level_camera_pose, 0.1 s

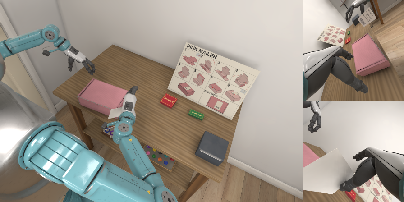R -39 672 560, 12 71 70, 12 -71 70, 96, tips 17 -7 123, 21 104 125, 4 106 126. L -320 675 751, 0 100 0, -99 0 12, 96, tips 15 12 123, 21 -104 125, 4 -106 125. Base. Camera 841, 6 76 64, 100 -8 0
R490668390512571570512429570096t500500500i500500500m500500500 L420669438500600500401500512096t500500500i500500500m500500500 B500500500

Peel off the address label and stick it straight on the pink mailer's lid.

Rt499500500i500502499m500499500 Li500498500
